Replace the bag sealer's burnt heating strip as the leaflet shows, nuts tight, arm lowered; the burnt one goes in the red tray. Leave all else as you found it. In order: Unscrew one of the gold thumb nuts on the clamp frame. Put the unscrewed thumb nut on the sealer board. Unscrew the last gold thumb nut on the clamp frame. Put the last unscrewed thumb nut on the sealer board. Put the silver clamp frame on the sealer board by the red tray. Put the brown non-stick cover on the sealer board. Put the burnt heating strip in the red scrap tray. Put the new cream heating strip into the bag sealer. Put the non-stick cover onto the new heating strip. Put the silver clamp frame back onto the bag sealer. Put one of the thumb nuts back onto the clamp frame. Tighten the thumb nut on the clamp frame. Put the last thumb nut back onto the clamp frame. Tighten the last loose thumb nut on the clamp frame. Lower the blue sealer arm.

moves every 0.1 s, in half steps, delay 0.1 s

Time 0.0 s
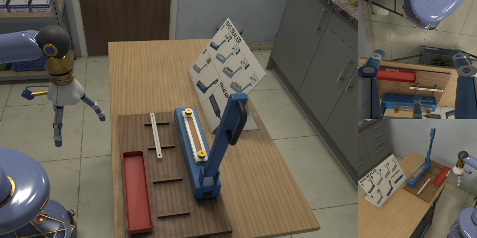C543 R433655411500600500521500598142t500418647i571541647m429541647e356615404

hold
R500496500
R500488500e500488500
R500476500e500476500
R500466500e500464500
R500458500e500460500
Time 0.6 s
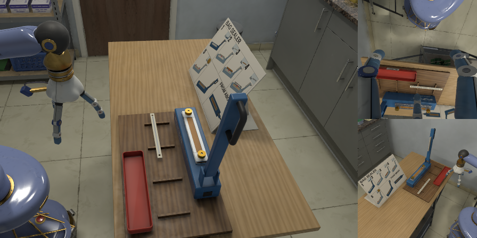C543 R433651411500600500521500598142t500418647i571541647m429541647e356612404

R500448500e503458500
R500450500e503458500
R500456500e500458500
R500460500e500458500
R500460500e500458500
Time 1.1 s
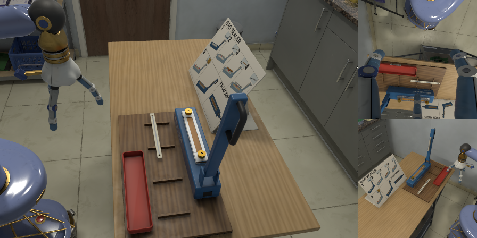C543 R434638411500600500521500598142t500418647i571541647m429541647e356601404

R500458500e500458500
R500456500e500458500
R499458499e500458500
R499458499e500458500
R500458500e500458500
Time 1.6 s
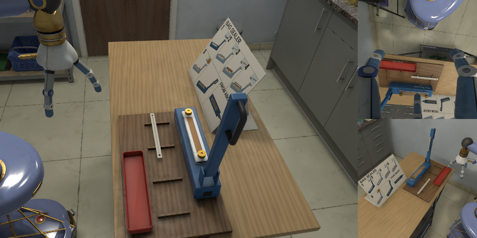C543 R433627411500600500521500598142t500418647i571541647m429541647e356589404

R500460500e500458500
R500460500e500458500
R500458500e500458500
R500456500e500458500
R500458500e500458500
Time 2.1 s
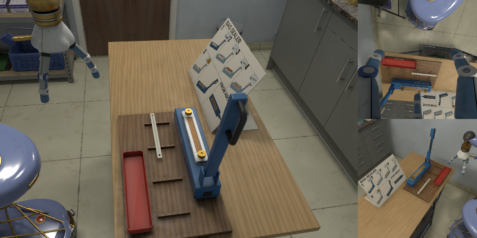C543 R433615411500600500521500598142t500418647i571541647m429541647e356578404

R500462500e500458500
R500472500e497458500
R500484500e497474500
hold
hold
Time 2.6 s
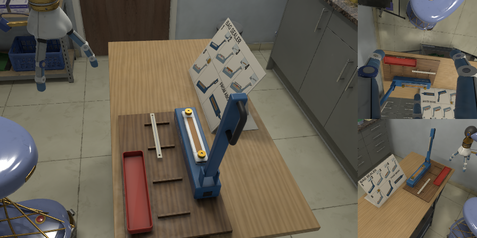C543 R433608411500600500521500598142t500418647i571541647m429541647e356567404

hold
hold
B501501500
B507503500
B516506500
B525510500
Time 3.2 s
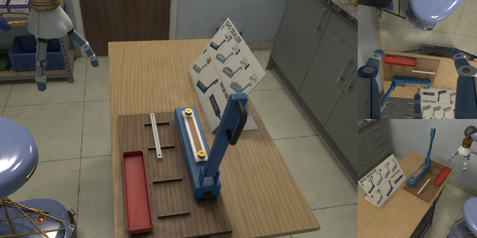C543 R434608411501600500521500598142t500418647i571541647m429541647e357568405

B533513499
B538515499
B541517500
B542518500
B540517499
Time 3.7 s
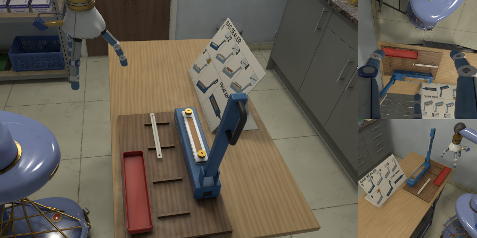C543 R454608414500600500521500598142t500418647i571541647m429541647e376568408

B536514499
B531512500
B523509500
B514506500
hold
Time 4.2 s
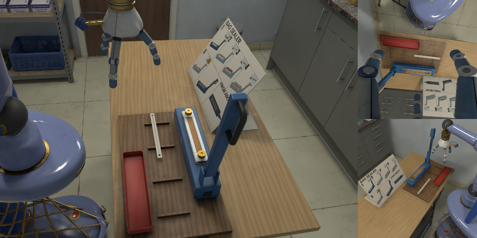C543 R474608418500600500521500598142t500418647i571541647m429541647e395568411

hold
hold
hold
hold
hold
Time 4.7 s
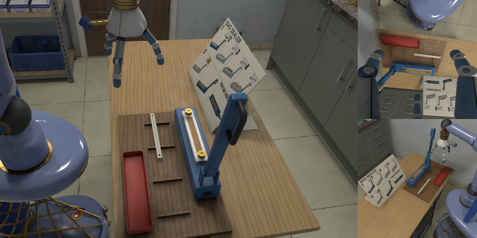C543 R475608418500600500521500598142t500418647i571541647m429541647e397568412

hold
hold
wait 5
R504506504500514500500t500502500i499499500m501499500
R510514510500530500500t500507500i494497500m506497500
R519526515500552500500t500512500i490494500m510494500
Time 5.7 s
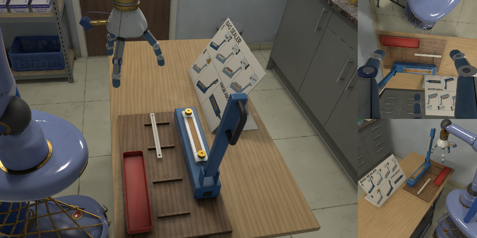C543 R475609418500600500528500596142t500420647i570540647m430540647e397568412

R526534522500570500500t500511500i490495500m510495500
R529538525501580501500t500508500i491495500m509495500
R530540526500584500500t500506500i491495500m509495500
R529540525500584500500t500505500i491494500m509494500
R530540526501584499500t500505500i491495500m509495500
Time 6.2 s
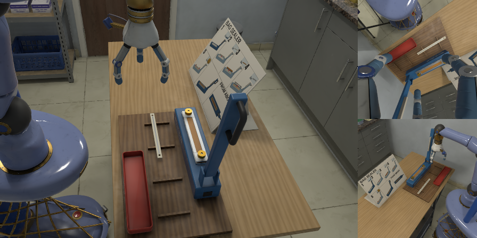C543 R482618425500600500583501556112t500435647i554532647m446532647e403568412

R530540526501584499500t500506500i491495500m509495500
R529540525501586499500t500508500i491495500m509495500
R529540525501584499500t500508500i491494500m509494500
R529540525501584499500t500508500i490494500m510494500
R530540526501584499500t500508500i490494500m510494500
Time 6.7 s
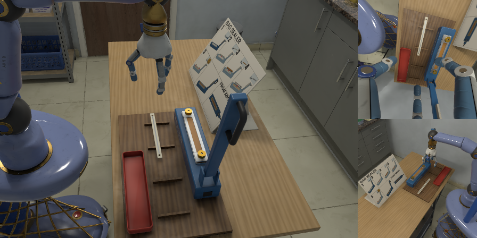C543 R491630432500600501598500479084t500445647i541524647m459524647e411570414

R530540526501584499500t500508500i489494500m511494500
R529540525501584499500t500510500i489494500m511494500
R529538525499584499500t500512499i489494499m511494499
R530538526499586499500t500512499i495497499m505497499
R530540526500586497500t500512500i496498500m504498500
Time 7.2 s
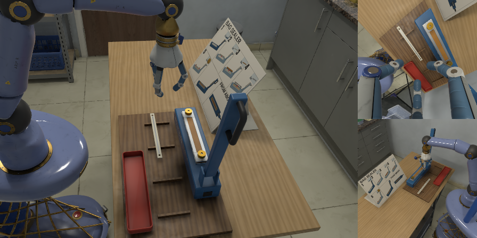C543 R499641439501600500553500415049t500461647i525515647m475515647e419573417

R529540525501584499500t500506500i499499500m501499500
R529540525501584499500t500502499i493496498m507496498
R530540526500584500500t500502500i499499500m501499500
R530540526500584500500t500501500i499500500m501500500
R530540526501584499500t500505499i497498499m503498499
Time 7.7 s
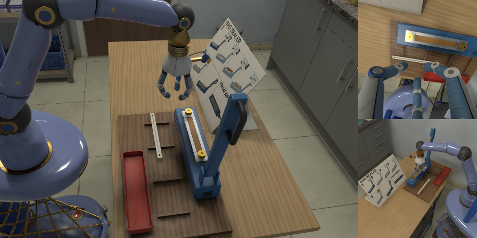C543 R507652446500600500476500403037t500470646i521512646m479512646e429578423

R529540525500584497500t500503500i501501500m499501500
R529540525500586497500t500501500i499499500m501499500
R529538525501582499500t500504499i495497498m505497498
R524532521501568499500t500499500i501500500m499500500
R519526515500554500500t500500501i503502501m497502501e513522535
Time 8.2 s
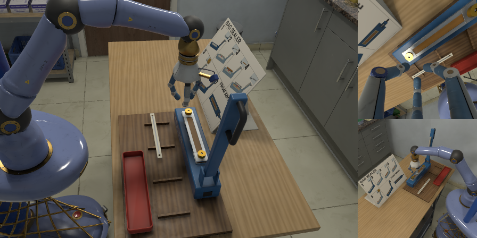C543 R515663453501600500415501448029t500474645i518511645m482510645e437584431

R516524512500548500500e501530571
R514522511501542499500i503502501m497502501e493540593
R513516513500536497500e492546592
R510506507500526497500e495538568
R506502503e498520531
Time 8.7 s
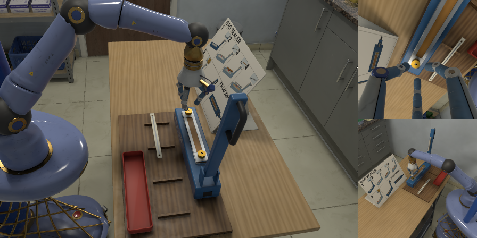C543 R519669457501600500401501486037t500473647i523513646m477513646e438594449

hold
hold
hold
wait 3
R501510499499494501500
R503524500500486503500
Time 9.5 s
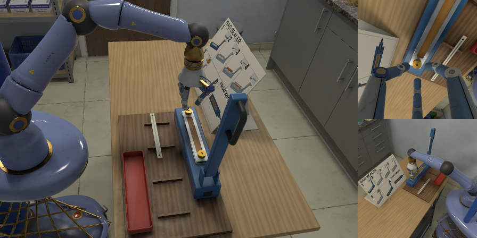C543 R519669457501600500401501488037t500473647i523513646m477513646e438597453

R501532501501486501500
R500534500500492500500
R500532500
R500526500
R500514500
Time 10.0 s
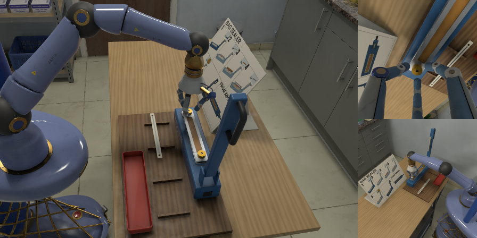C543 R520677457500600500402500480037t500473647i523513646m477513646e440599454

hold
R500500500
hold
Rt500503500i498499500m502499500
Rt500505500i496498500m504498500
Rt500505500
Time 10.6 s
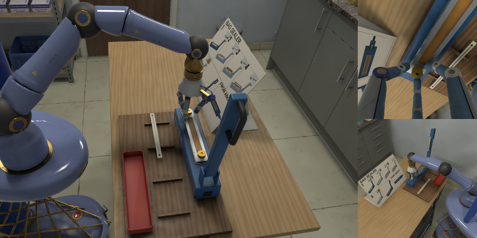C543 R520679457500600500402500480035t500475647i522513646m478513646e440600454

Rt500505500i496498500m504498500
Rt500505500i496497500m504497500
Rt500505500i496497500m500499500
Rt500505500i496497500
Rt500500499i496498500m499500500
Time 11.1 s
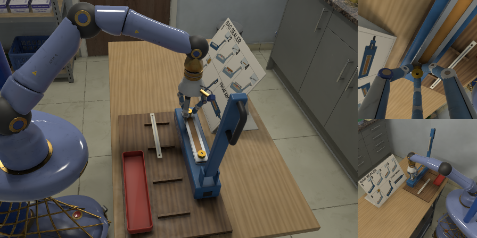C543 R520679457500600500402500480024t500482647i516509647m480511647e440599454

Rt500505498i495497498m506496498
Rt500513494i486492492m517490492
R500500500500492500500t500519491i480489487m523487487
R500500500500454500500
R499498501500412500500i481489488
R497498500500392500500t500518490i480488487m523486486
R497500500501390501500t500521488i477487484m525484483
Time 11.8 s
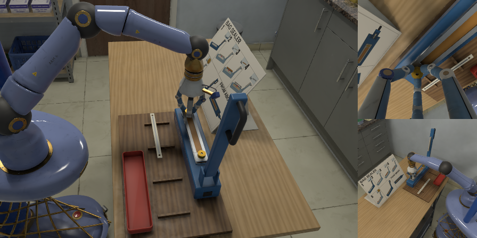C543 R520679457500600500414500448019t500484646i514508646m482511646e441598452

R499498499501390501500t500523487i474487482m527483481
R497498497500390500500
R497498497500390500500m527482481
R497498497500390500500
R497498497500390500500e503492483
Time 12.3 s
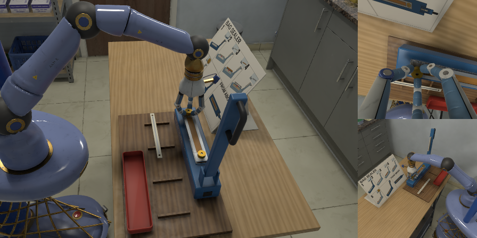C543 R520679458500600500501500400019t500483646i514507645m483510646e443595445

R496498496500390500500
R497498494499390501500
R498498493499390501500
R498498493500390500500
R500498494500390500500
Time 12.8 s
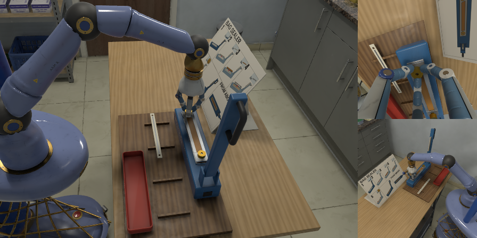C543 R520679458500600500587500450019t500483646i514507645m483510646e444593440

R501498493500390500500
R501498493500390500500
R503498494500390500500
R503498494500390500500
R504498496500390500500i474488482m526481481
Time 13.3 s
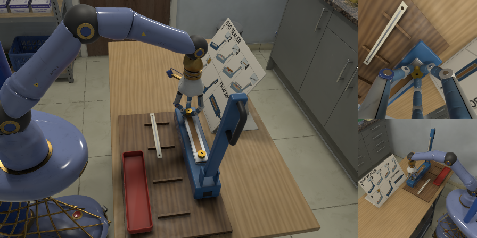C543 R519679458500600500587500550019t500483646i514507645m483510646e446592433

R504498496500390500500
R504498496500390500500e508502483
R506500497501390501500
R504500499503390500500
R506498500501390499500
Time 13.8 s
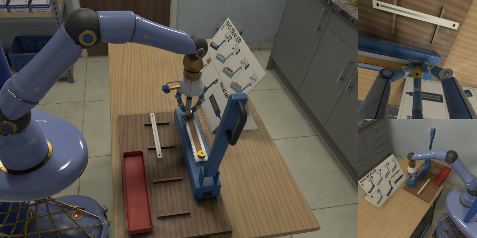C543 R519679457499600500501500600019t500483646i514507645m483510646e448592428

R504498501501390499500
R504498501500390500500
R503498503500390500500
R503498503501396499500
R501498504503434500500
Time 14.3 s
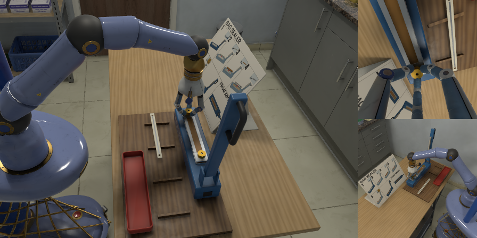C543 R520679457500600499414500552019t500484646i514507645m483510646e450593422

hold
hold
hold
R500500503500502500500t500512494i486493492m514489492
R500498503500506500500t500501500i499500500m501500500
R500498506500514500500t500499500i501500500m499500500
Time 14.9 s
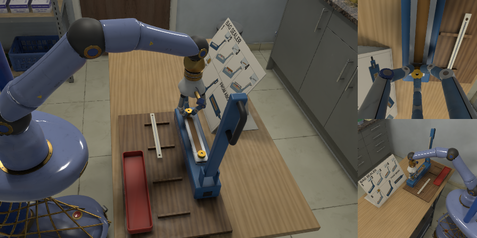C543 R520679457500600500403500525019t500483646i514508646m482510646e451594420

R499500504500526500500t500499500i501501500m499500500
R500500503500558500500t500498499i500501499m498500499
R499500501500592500500t500498499i500502499m498501500
R500500500500606500500t500496499i501502499m498502500e491494527
R500500500500608500500t500497500i501502499m499501500
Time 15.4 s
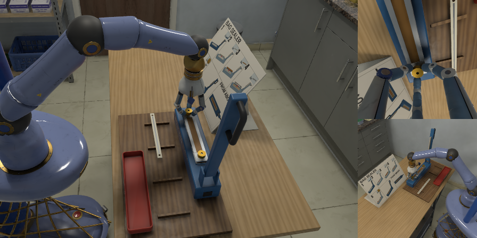C543 R520679457500600500423500563026t500480646i518509646m480511646e450593422

R500500500500608500500t500499500m501500500
R500500497500608500500t500499500i501501500m501499500
R500500500500608500500i502501501
R500500500499608501500m499500500
R500500500499608501500
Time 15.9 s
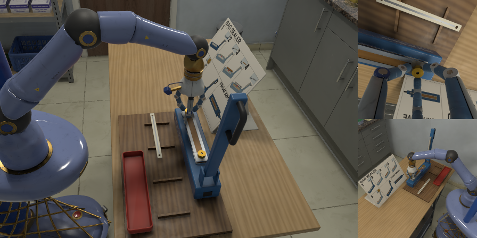C543 R520679457500600500514500599030t500477646i519511646m480511646e447592428

R500500500500608500500
R500498500500608500500
R499498499500608500500
R499500499500608500500
R500500500499608499500
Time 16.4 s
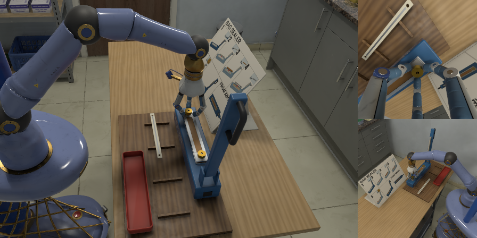C543 R520679457500600500592500539031t500477646i520512646m479512646e446592434

R501500499499608499500
R501498499500608500500e493506527
R500498500500608500500
R500500500500606500500
R499500499500606500500
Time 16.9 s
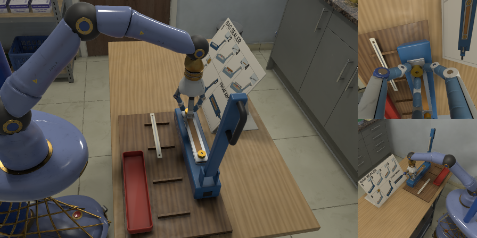C543 R520678457500600500581500442031t500477646i520512646m479512646e444593440

R499500499500608500500
R500500500499608499500
R500500500499608499500
R500500500500608500500
R500500500500608500500
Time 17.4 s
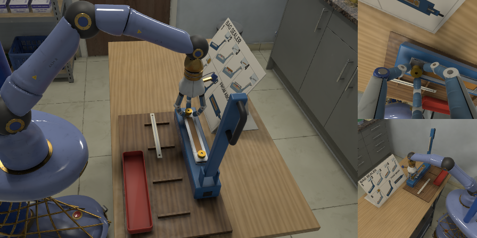C543 R520679457500600500493500400031t500477646i520512646m479512646e442595446

R501498499500608500500
R500498500500608500500
R500500500499606501500e495518528
R500500500499600501500
R500500500500562500500
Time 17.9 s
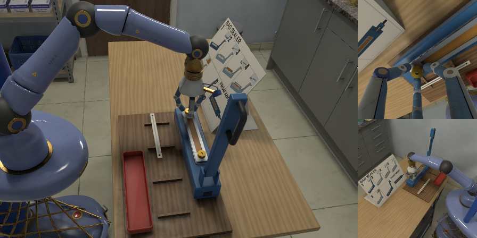C543 R520679457500600500411500454031t500477646i520512646m479512646e441598452

R501500499499522499500
R499500499
hold
hold
R500500500500498500500t500502500i498499500m502499500
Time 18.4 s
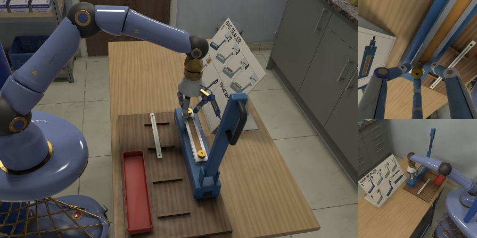C543 R520679457500600500402500480031t500477646i520512646m479512646e440599454

R500500500500496500500t500504500i497498500m504498500
R500498500500494500500i497498500
R500498500501492501500t500504500i496498500m504498500
R500500500501486501500t500504500i496498500m499501500
R501500499500472500500t500499500i496498500
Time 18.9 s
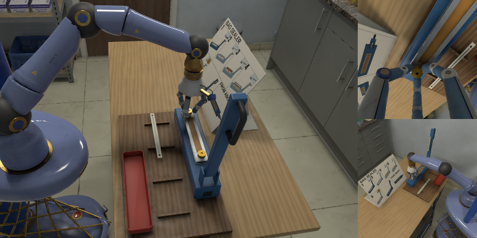C543 R520679457500600500403500476025t500480646i517510646m481511647e441599454

R500500500500440500500t500502499i497498499m505497498
R500500500500410500500t500508496i491494494m513493494
R500498500501396499500t500514494i485490491m519489491
R500498500501392499500t500516493i483488489m521489489
R500498500500392500500m520490489
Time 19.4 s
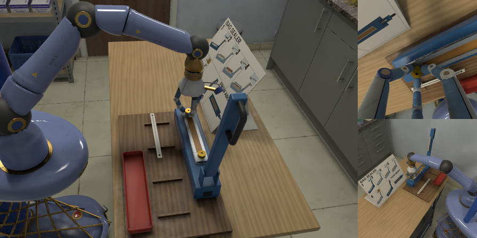C543 R520679457500600500436500423020t500482646i514509646m483509646e441597450

R499498499500392500500
R499498499501392501500t500515492
R499498499501394501500
R499498499500394500500e504494484
R499498499500392500500
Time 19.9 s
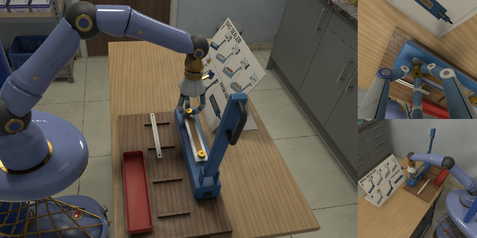C543 R520679458500600500531500405019t500482646i514508646m484509646e443594443

R500498497500392500500m518489490
R500498497500392500500
R500498497500394500500
R500498497501394501500
R500498497501392501500
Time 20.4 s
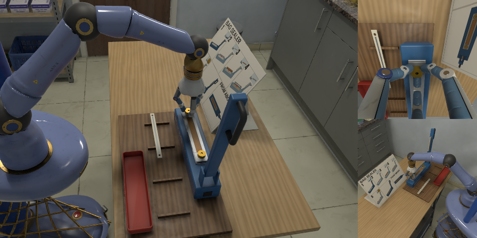C543 R520679458500600500597499477019t500482646i515508646m484509646e444593438

R500498497500392500500
R500498497500394500500
R500498497500394500500
R500498497500392500500
R500498497500392500500
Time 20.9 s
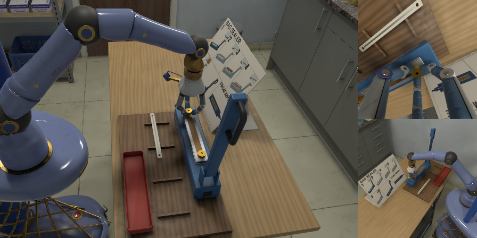C543 R520679458500600500571500571019t500482646i515508646m484509646e446592432

R501500496500394500500i482488489m517489490e507502484
R503500497500394500500
R501498499500392500500
R501498499501392501500
R501500499500394500500
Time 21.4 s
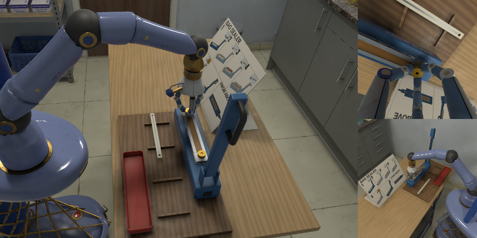C543 R520678457500600500477500597019t500482646i515508646m485509646e448592426

R501500499500394500500
R501498499500392500500
R501498499500400500500m516488490
R500498500500438500500
R501500501500478500500
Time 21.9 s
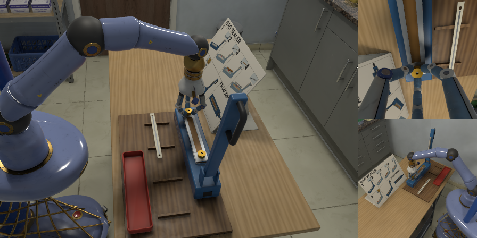C543 R520678457500600500406500534019t500482646i515508646m484509646e451594421

hold
hold
R500498500500504500500t500508497i491493495m509494496
R500498500500506500500t500501500i499500500m501500500
R501500501500514500500t500499500i501500500m499500500
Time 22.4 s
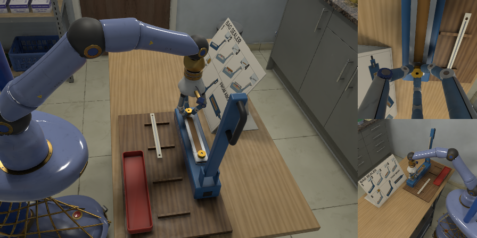C543 R520678457500600499403500525020t500482646i515508646m484509646e451594420

R501500501500526500500t500499500i501501500m499500500
R500500500500560500500t500498499i501501499m498500499
R499500499500592500500t500497499i501501499m498501499
R500500500500606500500i501501499m498501499
R500500500500608500500t500499500i501501500
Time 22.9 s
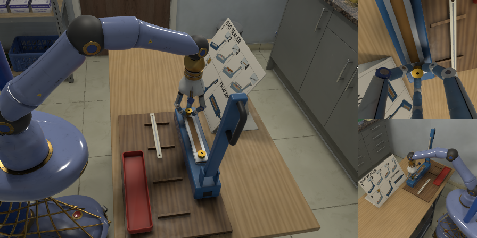C543 R520678457500600500423500564026t500479645i518510646m482511646e450593422

R500500500500608500500t500499501i502502501m499500501e489494528
R500498500500608500500
R500498500500608500500
R499500499499608501500t500499500m499500500
R500500500499606501500
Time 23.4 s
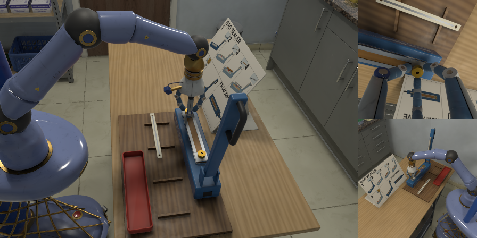C543 R520678457500600501515499599030t500477646i520511647m480511647e447592429

R500500500499606499500i501500500
R500500500499608499500m500501500
R500500500500608500500
R500500500500608500500
R500498497500608500500
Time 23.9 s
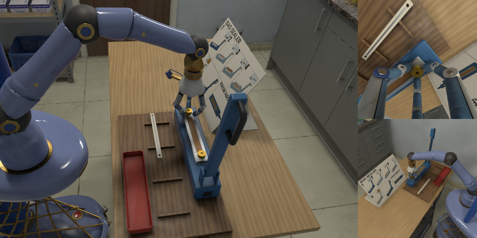C543 R520678457500600500592500540032t500476646i521512647m479512647e446592434

R499498499500608500500
R500500500500608500500
R500500500500608500500
R501500499499608499500
R500500500499606499500
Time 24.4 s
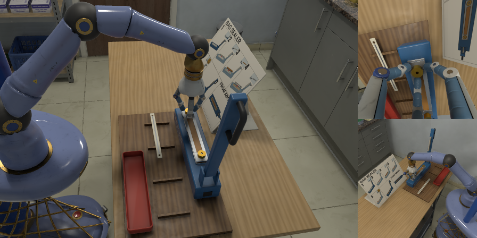C543 R520678457500600500581500442032t500476646i521512647m480512647e444593440

R500500500500606500500e492510528
R500498500500608500500
R500498500500608500500
R499500499500608500500
R500500497500608500500
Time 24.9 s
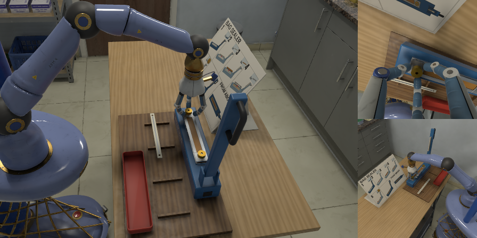C543 R520678457500600500493500400032t500476646i521512647m480512647e442595446

R500500500499608499500
R500500500497608500500
R500500500500608500500
R500498500500600500500
R500500500500562500500
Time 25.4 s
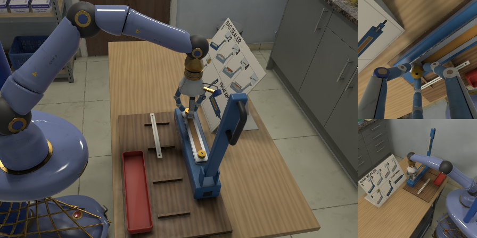C543 R520678457500600500411500454032t500476646i521512647m480512647e441598452

R500500500500522500500
hold
hold
R500500500500496500500t500502501i497499500m502498500
Rt500504501i495498500m504497500
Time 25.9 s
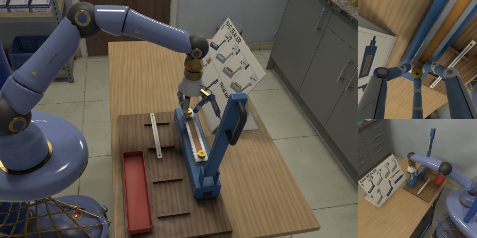C543 R520678457500600500402500480032t500476646i521512647m480512647e440599454

R500500500500496500500t500504500m504497500
R500498500500494500500t500506500i495497500m505497500
R501498499500486500500t500506500i495497500m500500499
R501500499500470500500t500501499i499499499m502499499
R500500500500438500500t500506496i492495495m510494495
